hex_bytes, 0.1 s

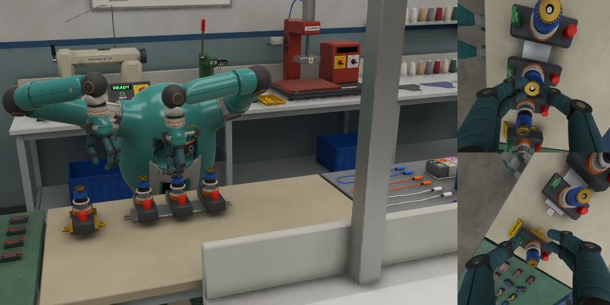R -383 508 1396, 0 100 0, 84 0 -54, 44, tips 0 -31 145, 12 30 146, -12 30 147. L -166 552 1426, -1 100 0, 43 0 -90, 17, tips 0 17 144, 12 -17 146, -12 -17 146. Base. Camera 688, 0 33 95, 100 1 0

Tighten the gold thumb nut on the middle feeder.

800800800800800800A728008008008008008008008008007FB801802802809AACFB5800800800800800800800800800800800800
